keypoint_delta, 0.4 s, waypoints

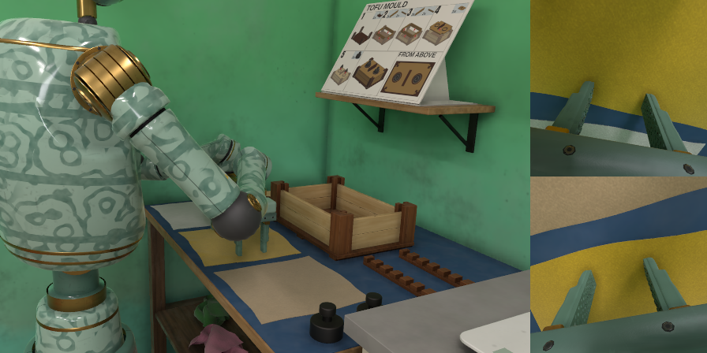R -22 467 1178, 1 100 -1, -92 0 -40, 54. L -102 467 1360, 1 100 0, -92 1 -40, 54. Base. Camera 1307, 1 23 97, 100 -2 0

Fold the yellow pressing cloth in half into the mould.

R501508500497502500497500500 L501508500498500500497501501 B500500500
